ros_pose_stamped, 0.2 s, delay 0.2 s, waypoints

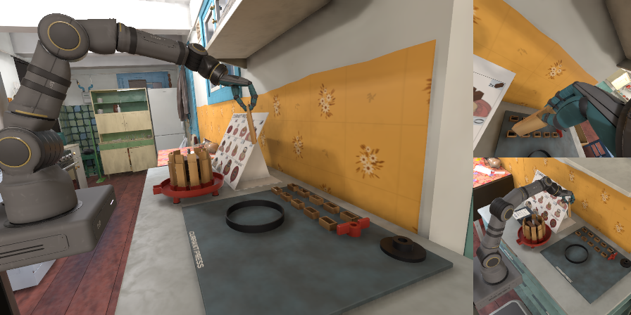R 617 33 288, 24 -4 -97, 83 -51 22, 4, tips 12 31 104, 18 47 105, 4 48 105. Base. Camera 357 -641 282, 29 93 -20, 95 -31 -8
pose: {position: {x: 0.6175, y: 0.0335, z: 0.2877}, orientation: {x: 0.865, y: 0.487, z: 0.096, w: 0.076}}
gripper: {position: 0.0036}
thumb: {thumb_x: 0.0124, thumb_y: 0.0314, thumb_z: 0.1039}
index: {index_x: 0.0183, index_y: 0.0475, index_z: 0.1050}
middle: {middle_x: 0.0036, middle_y: 0.0478, middle_z: 0.1052}
base: {forward: 0.0000, left: 0.0000, turn_left: 0.000}

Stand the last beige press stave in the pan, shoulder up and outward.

pose: {position: {x: 0.5819, y: 0.0974, z: 0.2977}, orientation: {x: 0.920, y: 0.367, z: 0.106, w: 0.082}}
gripper: {position: 0.0000}
thumb: {thumb_x: 0.0125, thumb_y: 0.0421, thumb_z: 0.1002}
index: {index_x: 0.0179, index_y: 0.0420, index_z: 0.1032}
middle: {middle_x: 0.0038, middle_y: 0.0432, middle_z: 0.1033}
base: {forward: 0.0000, left: 0.0004, turn_left: 0.000}
